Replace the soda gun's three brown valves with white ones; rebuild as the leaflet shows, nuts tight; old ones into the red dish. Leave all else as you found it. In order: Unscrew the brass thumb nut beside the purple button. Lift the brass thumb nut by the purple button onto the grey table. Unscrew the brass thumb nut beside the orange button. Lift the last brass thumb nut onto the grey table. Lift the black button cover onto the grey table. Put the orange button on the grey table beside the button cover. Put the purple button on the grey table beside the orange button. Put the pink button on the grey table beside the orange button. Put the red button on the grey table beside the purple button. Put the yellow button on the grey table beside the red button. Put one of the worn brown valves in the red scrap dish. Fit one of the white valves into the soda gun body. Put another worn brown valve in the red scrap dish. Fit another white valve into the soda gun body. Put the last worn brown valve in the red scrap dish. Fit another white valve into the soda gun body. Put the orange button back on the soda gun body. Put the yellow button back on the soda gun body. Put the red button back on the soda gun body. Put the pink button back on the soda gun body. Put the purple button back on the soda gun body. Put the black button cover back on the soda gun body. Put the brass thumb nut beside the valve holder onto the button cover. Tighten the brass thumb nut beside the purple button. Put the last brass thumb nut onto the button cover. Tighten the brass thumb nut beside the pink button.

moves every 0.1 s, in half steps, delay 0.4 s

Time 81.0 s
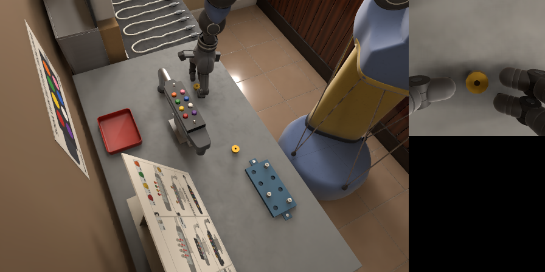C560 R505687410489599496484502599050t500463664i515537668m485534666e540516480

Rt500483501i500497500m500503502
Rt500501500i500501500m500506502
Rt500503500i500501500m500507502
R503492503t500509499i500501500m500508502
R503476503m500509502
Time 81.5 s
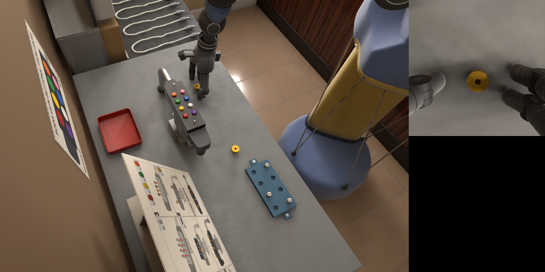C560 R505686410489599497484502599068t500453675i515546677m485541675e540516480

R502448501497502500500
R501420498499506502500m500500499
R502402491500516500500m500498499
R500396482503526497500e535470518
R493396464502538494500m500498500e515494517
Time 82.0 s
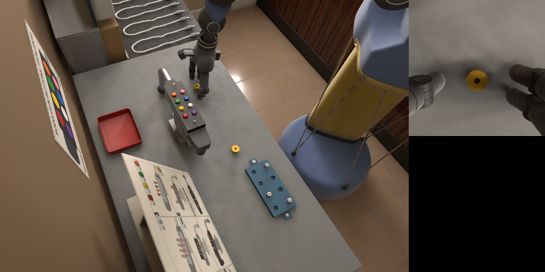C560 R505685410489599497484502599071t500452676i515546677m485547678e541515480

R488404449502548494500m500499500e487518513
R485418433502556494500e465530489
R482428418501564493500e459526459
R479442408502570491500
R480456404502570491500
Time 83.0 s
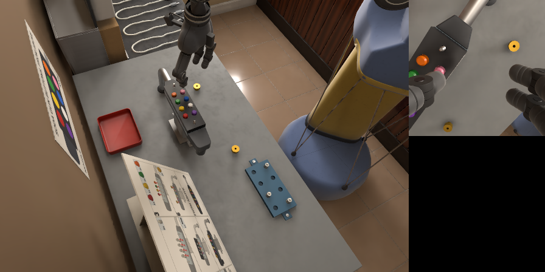C560 R499644385497600504556499583071t500453676i515546677m485546677e544509474

R498512477498520499500
R500506490
hold
R503496503497500500500
R503496503
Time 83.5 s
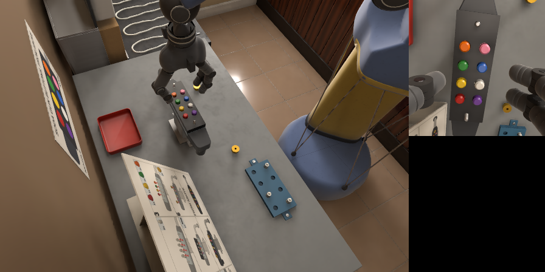C560 R494644368503600503588496548071t500453676i515546677m485546677e535516461

hold
R503500500
R503514500
R502526501
R502532501
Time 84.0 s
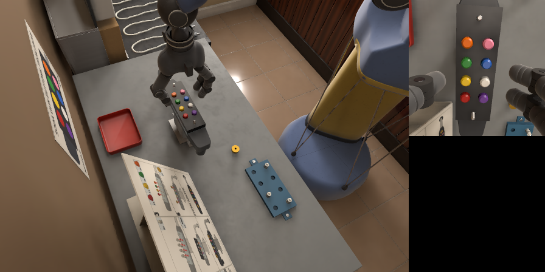C560 R494645366503600501590496544071t500453676i515546677m485546677e534518461

R502526501
R504520501
R504514501
R503506503
R502500501
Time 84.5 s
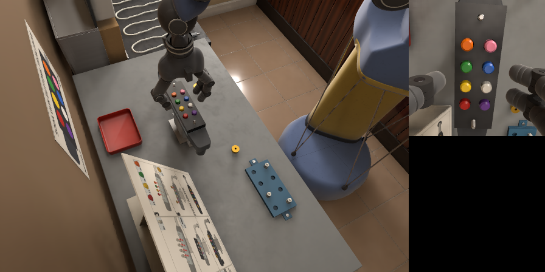C560 R494650366504600502590496544071t500453676i515546677m485546677e532520460

hold
hold
Rt500508501i500495501m500495501
Rt500507501m500496501
Rt500507501i500495501m500496501
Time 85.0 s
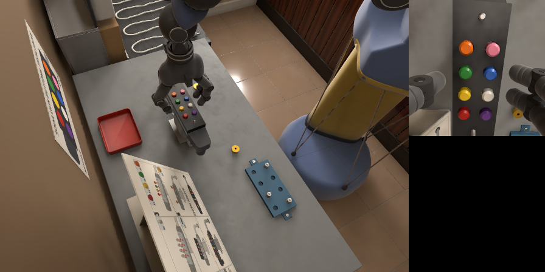C560 R494654366503600501590496544071t500453676i515546677m485546677e530522460

Rt500508501i500495501m500495501
Rt500508500i500494501m500495501
Rt500509500i500494501m500494501
Rt500510499i500493500m500494500
Rt500511499i500492500m500493500
Rt500513497i500492499m500493499
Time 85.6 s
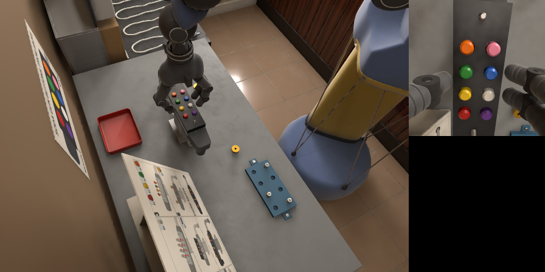C560 R494654366503600501590496544057t500461677i515540678m485541678e530522460

Rt500514496
hold
Rt500515496
hold
R505490504
R506482502
R506476502
R506474502
R504474501500498500500
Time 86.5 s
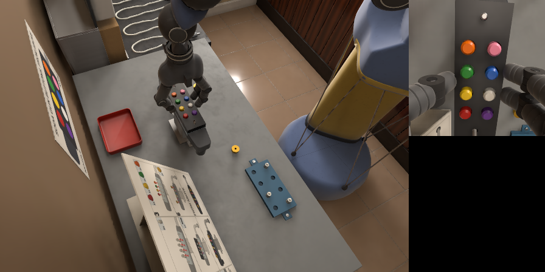C560 R494654366503600501590496544051t500465677i515539680m485539679e530522460

R506472502
R509464505
R516462508
R542476521
R569496536
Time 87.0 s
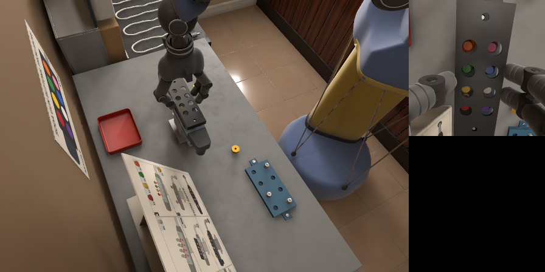C560 R494649366503600501589496545051t500466677i515539680m485539679e532520460

R589516546
R593530547e501514550
R591542546
R590552545
R586562544
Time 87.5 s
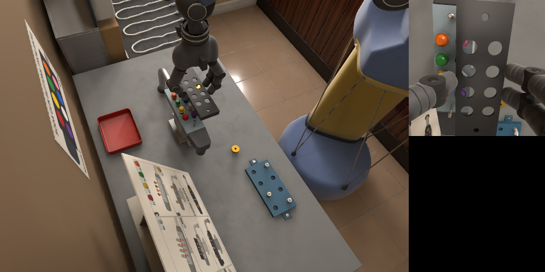C560 R504645371503600501589497545051t500466677i515540680m485540679e535517468

R580568542
R571576537
R563582531
R546580522502500501500
R531576515e469546485
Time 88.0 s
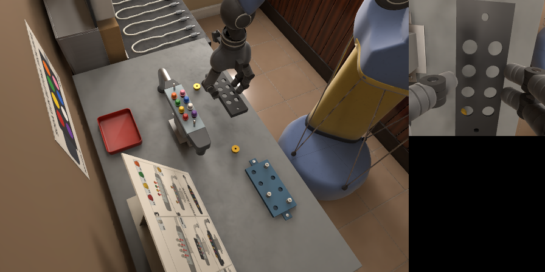C560 R527658383503600501589497545051t500467677i515540680m485540679e535523480

R516562508
R507544503
R503526503
R503516503
hold
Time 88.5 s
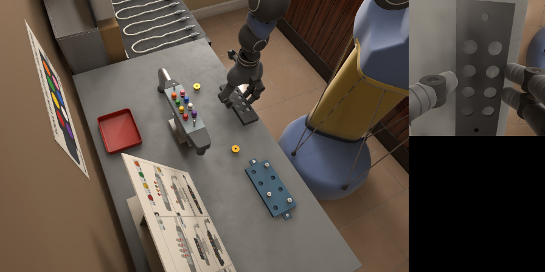C560 R539680389502600502589497545051t500467677i515540680m485540679e527534480

hold
hold
hold
Rt500484498i500507497m500507498
Rt500482497i500508496m500508497
